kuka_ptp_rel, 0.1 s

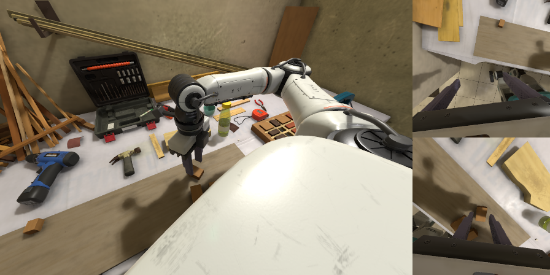R joints 84 60 -81 133 -90 95 57, 332 -222 67, 0 0 -100, 26 -96 0, 47. L joints 116 74 -84 120 113 -112 51, 330 330 225, 0 0 -100, 0 -100 0, 128. Torso joints 360. Base. Camera 125 -59 461, 48 -51 -71, -73 -68 0

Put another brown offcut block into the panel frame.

R: PTP_REL {A1 -1.23, A2 0.15, A3 -0.71, A4 0.32, A5 -1.62, A6 -0.92, A7 0.08}
